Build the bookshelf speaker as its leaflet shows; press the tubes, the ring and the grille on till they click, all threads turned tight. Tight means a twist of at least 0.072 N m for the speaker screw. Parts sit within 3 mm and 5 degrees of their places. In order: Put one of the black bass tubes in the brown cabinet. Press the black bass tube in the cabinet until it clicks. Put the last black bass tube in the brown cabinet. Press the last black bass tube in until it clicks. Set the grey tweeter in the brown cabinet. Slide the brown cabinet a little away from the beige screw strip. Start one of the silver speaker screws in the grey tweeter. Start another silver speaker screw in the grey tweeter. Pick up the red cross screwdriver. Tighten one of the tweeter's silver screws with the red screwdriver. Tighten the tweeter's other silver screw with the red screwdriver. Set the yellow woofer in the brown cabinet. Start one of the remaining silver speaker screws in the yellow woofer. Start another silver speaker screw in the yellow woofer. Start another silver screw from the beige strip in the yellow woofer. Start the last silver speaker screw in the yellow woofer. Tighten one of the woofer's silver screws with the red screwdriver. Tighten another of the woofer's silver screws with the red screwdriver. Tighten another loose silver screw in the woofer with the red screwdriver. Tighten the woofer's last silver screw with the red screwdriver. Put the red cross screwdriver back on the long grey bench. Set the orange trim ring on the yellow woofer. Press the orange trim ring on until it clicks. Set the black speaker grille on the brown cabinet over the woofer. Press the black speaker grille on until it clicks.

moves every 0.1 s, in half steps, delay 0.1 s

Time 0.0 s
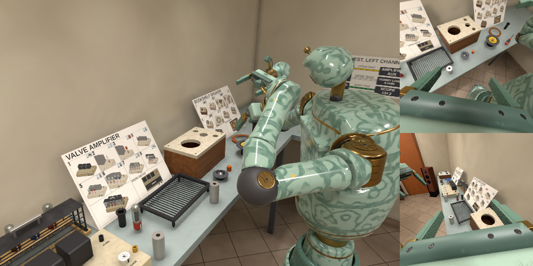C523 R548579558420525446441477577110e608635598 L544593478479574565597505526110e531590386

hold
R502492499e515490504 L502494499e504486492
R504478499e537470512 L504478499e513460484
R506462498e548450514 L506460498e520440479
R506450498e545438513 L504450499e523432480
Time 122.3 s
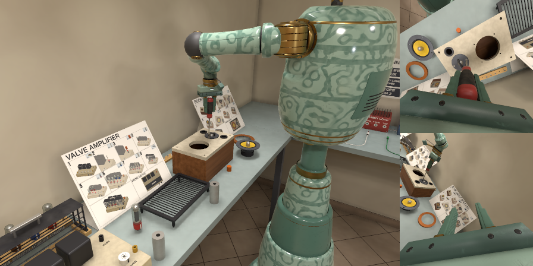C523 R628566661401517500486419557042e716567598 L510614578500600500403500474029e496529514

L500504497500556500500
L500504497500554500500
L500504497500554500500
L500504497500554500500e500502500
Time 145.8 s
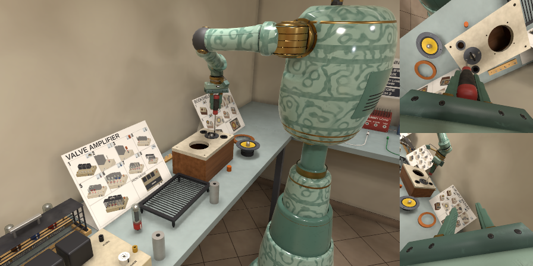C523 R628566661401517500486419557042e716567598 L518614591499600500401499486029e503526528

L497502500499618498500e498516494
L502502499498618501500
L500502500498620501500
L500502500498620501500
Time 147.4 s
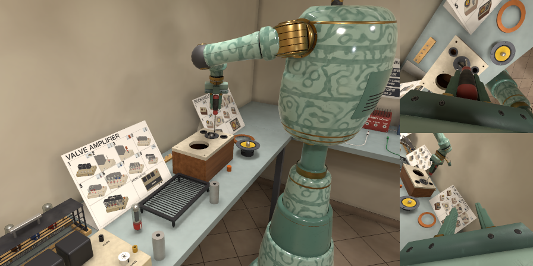C523 R628566661401517500486419557042e716567598 L518614590500600500600500491029e502540522

L501490502501462502500
L502496496503418500500e497480505
L500498497502396499500
L502498499502386499500
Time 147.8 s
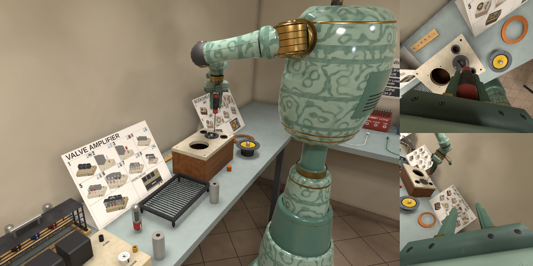C523 R628566661401517500486419557042e716567598 L518612590499600501596501528029e501538523

L502498499502382499500
L502498499502382499500
L499498498500382497500
L500498503499382498500
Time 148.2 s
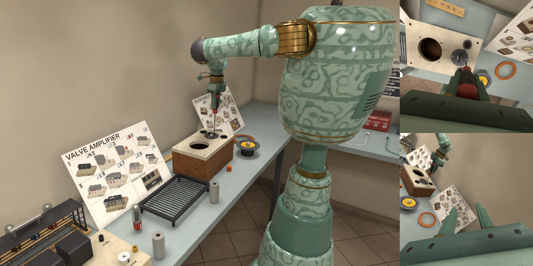C523 R628566661401517500486419557042e716567598 L518612590499600501539500592029e501535523

L501500502500384500500e502478509
L504498502501382502500
L500498497502380499500
L500498497502382499500
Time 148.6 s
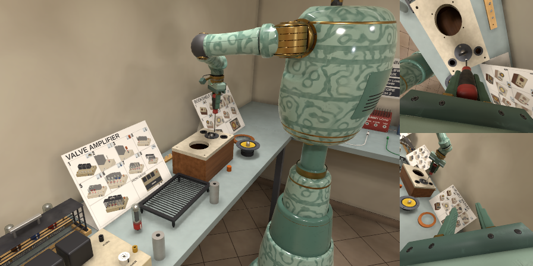C523 R628566661401517500486419557042e716567598 L518612591499600500454499589029e502531525

L499500498502382499500e502480506
L499500498502384499500
L502498499502382499500
L502498499502382499500e504480512
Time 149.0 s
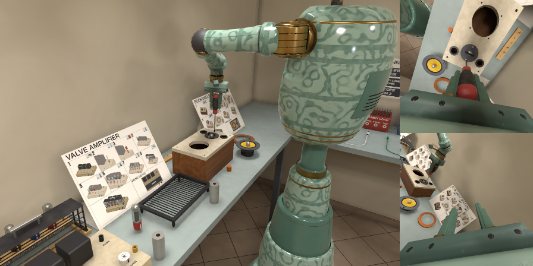C523 R628566661401517500486419557042e716567598 L518612590499600500402499520029e502527527

L500498500502382499500
L499498498502382499500
L499498498502382499500e507476512
L502500499502384499500
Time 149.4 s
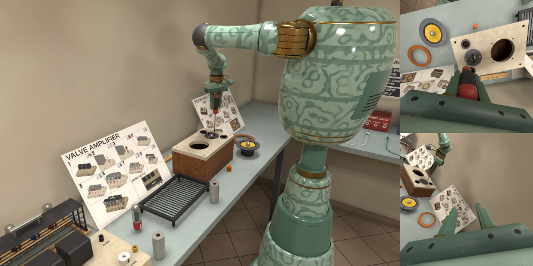C523 R628566661401517500486419557042e716567598 L518612590499600500423500436029e503523528

L500498500502394499500
L500498497502412499500e502496506
L500498500500450500500
L500498500500482500500
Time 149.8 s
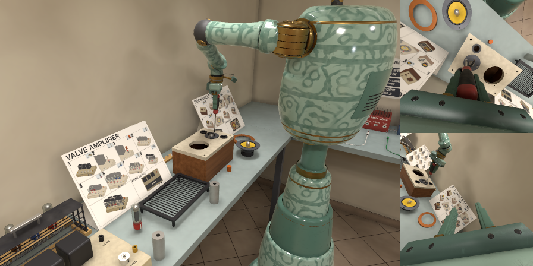C523 R628566661401517500486419557042e716567598 L518612590499600500483500401029e504519530

L500498500
hold
L500500500
L500506500
L500512500500506500500
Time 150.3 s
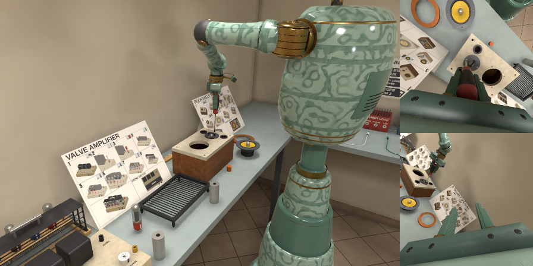C523 R628566661401517500486419557042e716567598 L518612590499600500487500401029e504519531

L499508498500542500500
L499502498500582500500
L499502498500604500500
L500502500498614501500
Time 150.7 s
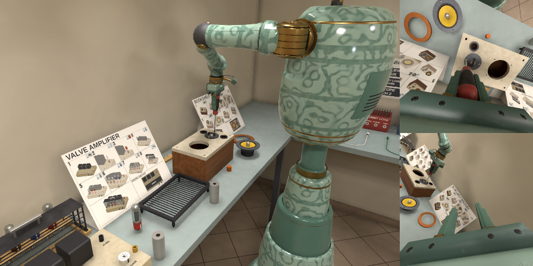C523 R628566661401517500486419557042e716567598 L518614590499600500448500414029e503522530

L501502502498618501500
L501502502498620501500
L499502498500622500500
L500502497500620500500
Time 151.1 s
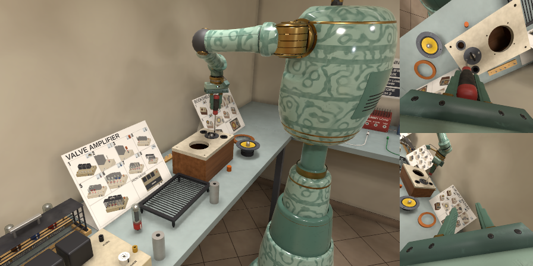C523 R628566661401517500486419557042e716567598 L518614591499600500401499485029e503527528

L499502498500618500500
L500502500498620501500e500516497
L500502500498620501500
L503502498500620503500
